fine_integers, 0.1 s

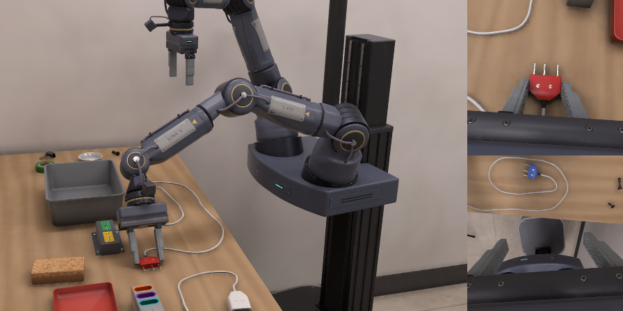R 440 -70 347, 0 0 -100, 0 -100 0, 110. L 676 305 16, 7 57 -82, 99 -12 0, 46. Camera 1097 1518 710, -44 -84 -33, -89 45 3
44034,-6957,34682,31414,-20,-33,11000,67649,30514,1634,-19898,-17726,-6310,4604

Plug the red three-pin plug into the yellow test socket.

44037,-6960,34677,31414,-19,-17,11000,67724,30488,1643,-19893,-17713,-6310,4304
